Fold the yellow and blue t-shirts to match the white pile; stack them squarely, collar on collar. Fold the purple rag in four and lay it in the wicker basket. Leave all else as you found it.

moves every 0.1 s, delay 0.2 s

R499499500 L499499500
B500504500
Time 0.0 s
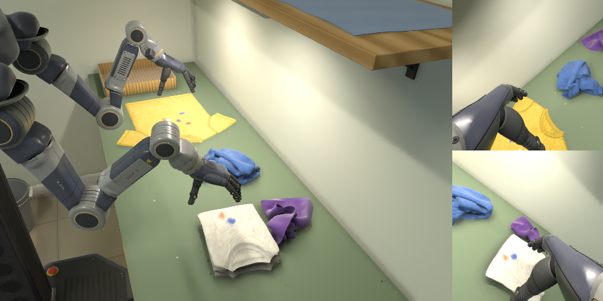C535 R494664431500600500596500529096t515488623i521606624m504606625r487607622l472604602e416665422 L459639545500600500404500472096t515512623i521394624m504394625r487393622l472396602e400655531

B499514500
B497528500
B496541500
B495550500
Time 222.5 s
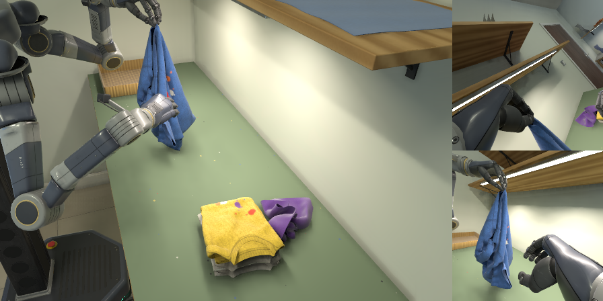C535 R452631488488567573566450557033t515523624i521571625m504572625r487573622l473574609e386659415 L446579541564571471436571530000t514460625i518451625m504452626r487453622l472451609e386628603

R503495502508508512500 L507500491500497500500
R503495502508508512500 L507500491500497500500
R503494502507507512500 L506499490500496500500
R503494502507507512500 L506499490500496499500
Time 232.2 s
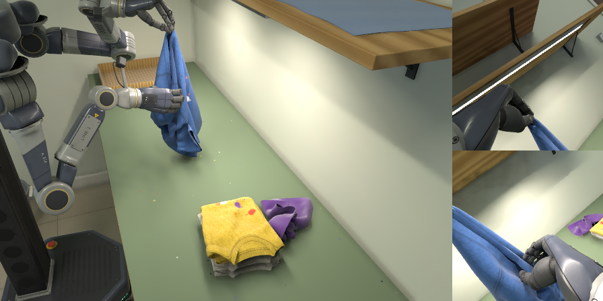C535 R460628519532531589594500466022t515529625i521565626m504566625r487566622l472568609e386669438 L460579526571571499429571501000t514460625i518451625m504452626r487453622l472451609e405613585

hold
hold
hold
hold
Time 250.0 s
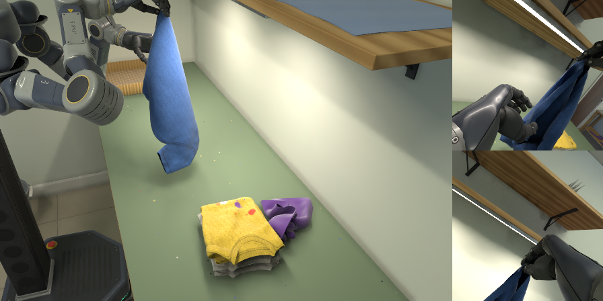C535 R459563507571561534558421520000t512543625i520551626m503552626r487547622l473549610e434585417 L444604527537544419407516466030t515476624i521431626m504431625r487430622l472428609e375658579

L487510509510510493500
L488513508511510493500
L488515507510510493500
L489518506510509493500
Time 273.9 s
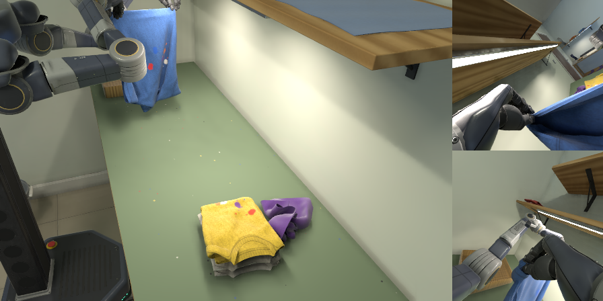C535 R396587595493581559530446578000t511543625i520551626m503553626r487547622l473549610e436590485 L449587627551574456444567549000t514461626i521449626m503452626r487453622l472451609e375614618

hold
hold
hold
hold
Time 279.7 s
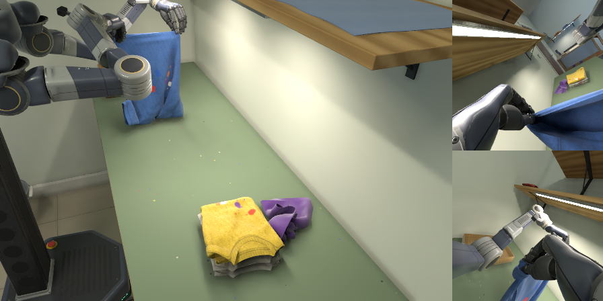C535 R400606576495586551539454580000t511543625i520551626m503553626r487547622l473549610e441599472 L456606603537584460443555561000t514461626i521449626m503452626r487453622l472451609e378629610

R505521478496504500500e503507484 L506521476503502502500
R504521478496504501500e503508483 L506521476502502502500
R505521479496503501500e502509482 L506521477502502502500
R505521479497503501500e502509480 L506521477503501502500
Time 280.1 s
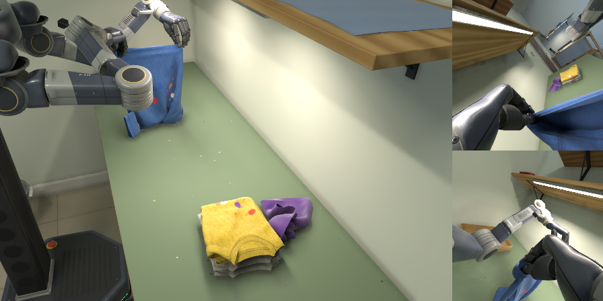C535 R403616567498589546544459580000t511543625i520551626m503553626r487547622l473549610e442603465 L459616593533586462443550565000t514461626i521449626m503452626r487453622l472451609e379635605

R504522478496503501500 L506521477503501502500
R504522478496503501500 L506521477502501502500
R505522479496503501500 L506521477502501501500
R505522479496504501500 L505522477503501501500
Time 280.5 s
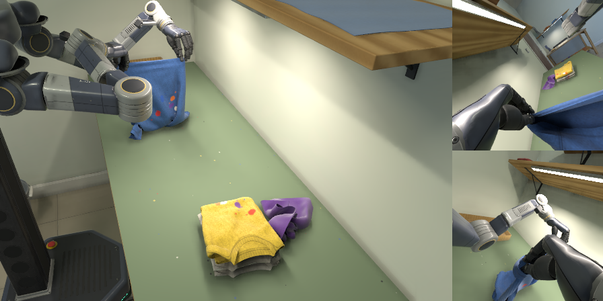C535 R405626558498591542549464580000t511544625i520551626m503553626r487547622l473549610e443607456 L462626583530589465443546568000t514461626i521449626m503452626r487453622l472451609e379640601

R504522479496504501500 L506522477503501502500
R504522479496503500500e498509479 L506522477502501502500
R505522479496503500500e497507479 L506521478502501502500
R505522479497504501500e496509477 L505522477502500502500
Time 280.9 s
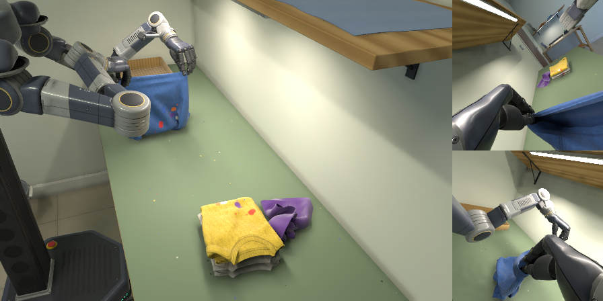C535 R408636548499593536554470579000t511544625i520551626m503553626r487547622l473549610e442612448 L465636573527591468442542570000t514460626i521449626m503452626r487453622l472451609e379645596

R505522479497504501500 L505522477502500501500
R504522479496504501500 L505522478502500501500
R504522479496504500500 L506522478502500501500e499506493
R505522480496503500500 L506522478502500501500
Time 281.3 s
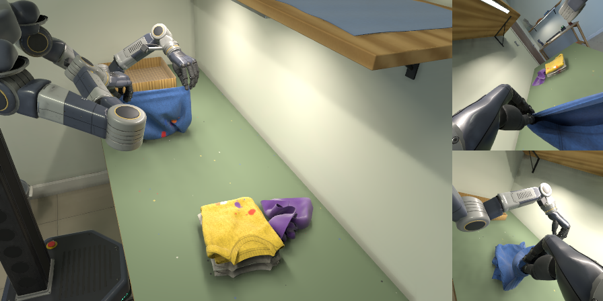C535 R410646539500595532559474577000t511544625i520551626m503553626r487547622l473549610e439617438 L467647563524593471442538572000t514460626i521449626m503452626r487453622l472451609e378650591

R505522480496503501500 L505522478502500502500
R504522479496504501500e492505478 L506521478502500502500
R504522479497504500500e491503479 L506521478502500501500
R505522479497504500500 L505521477502500501500
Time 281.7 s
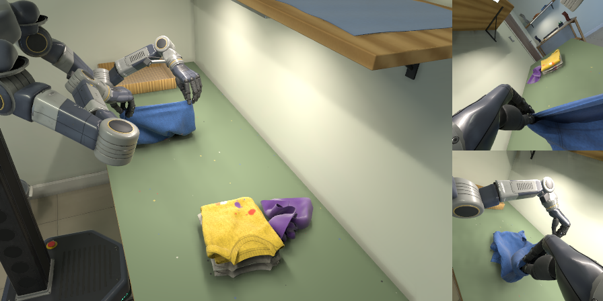C535 R413657530501596526563479575000t511544625i520552626m503553626r487547622l473549610e436621429 L470657554521594473441534573000t514460626i521449626m503452626r487453622l472451609e378652587

R505521479496504501500 L505521477502500501500
R505521479496504501500 L506521477502500501500
R505521479496504500500 L506521477502500501500
R505521478495504500500 L506520477502499501500
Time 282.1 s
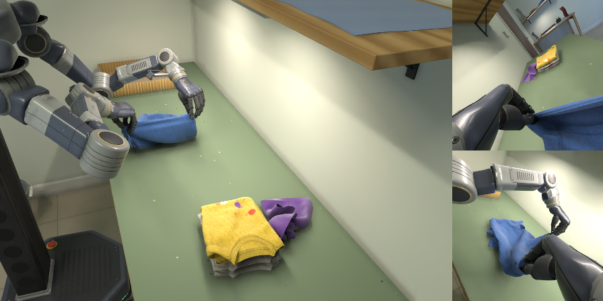C535 R415667520501598521568483571000t512544624i520552626m503553626r487547622l473549610e430623419 L473667544519595476440530574000t514460626i521449626m503452626r487453622l472451609e379654582

R505521478495504500500e491496483 L506520477502499501500
R505520478496504500500 L506520476502500501500
R506519478496504501500 L506519476502500501500
R506518478496504501500 L507517475502500501500
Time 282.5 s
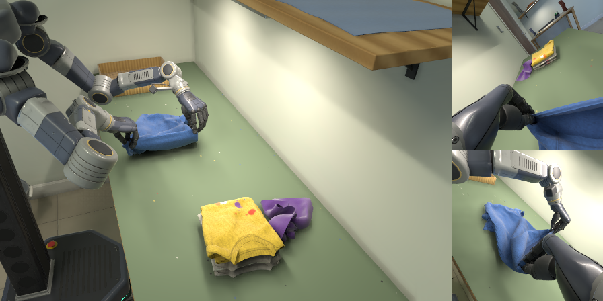C535 R418676510502599515572488568000t512544624i520552626m503553626r487547622l473549610e425622410 L476676533517596479439526575000t514460626i521449626m503452626r487453622l472451609e381655578

R506516476496504500500 L507515474502500501500
R506514476496504499500e489493484 L507513473502500501500
R506513475496504498500e489492485 L508512473
R507512475496504498500e488492485 L508511474501500500500
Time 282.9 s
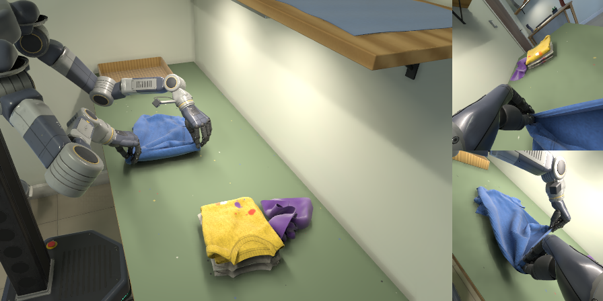C535 R421684500503600509577492564000t512544624i520552626m503553626r487547622l473549610e419620403 L479684521514597482439523576000t514460626i521449626m503452626r487453622l472451609e385653573

R506509479497503499500e490491488 L506508478501500501500
R503505486498502499500 L504504484
R501502493 L502502492
hold
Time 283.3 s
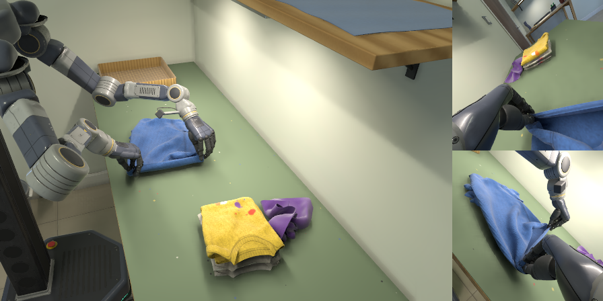C535 R424688490505600505579493561000t512544624i520552626m503553626r487547622l473549610e414617397 L482688512513598484438521576000t514460626i521449626m503452626r487453622l472451609e390651568

hold
hold
hold
hold
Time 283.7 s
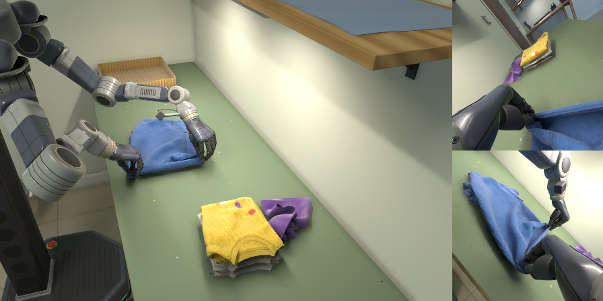C535 R424688490505600504579493560000t512544624i520552626m503553626r487547622l473549610e414617396 L483688511513598484438521576000t514460626i521449626m503452626r487453622l472451609e390651567

L499498501
hold
hold
L498499501
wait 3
R499503498500504500500 L501503499
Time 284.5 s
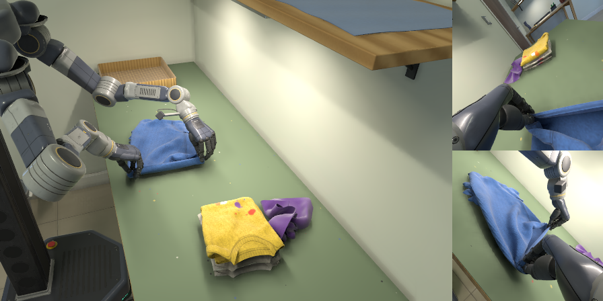C535 R424688490505600504579493560000t512544624i520552626m503553626r487547622l473549610e414617396 L483688511513598484438521576000t514460626i521449626m503452626r487453622l472451609e390651567

R499507496500508500500 L502507498
R499509495500509500500 L503508497
R499508496499508500500 L503507497
R499505498499505500500 L501504498
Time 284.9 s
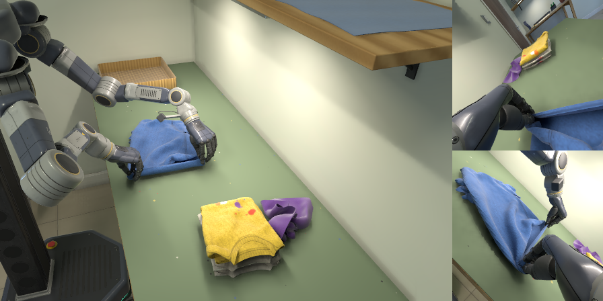C535 R424691488506600504585493553000t512544624i520552626m503553626r487547622l473549610e411622396 L484691510513598484438521576000t514460626i521449626m503452626r487453622l472451609e391651566

R499501500500502500500
hold
hold
R498500500 Lt503477492i499510496m502506497
